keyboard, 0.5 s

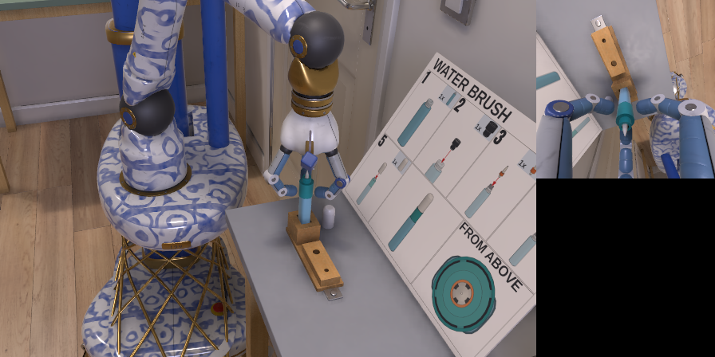R 67 531 712, -1 100 0, -82 -1 57, 34, tips 0 -25 132, 22 12 132, -21 13 133. Base. Camera 633, 1 58 81, 100 -1 0

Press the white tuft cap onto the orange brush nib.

> d3 r33 w3 k1 q11 j1 x1
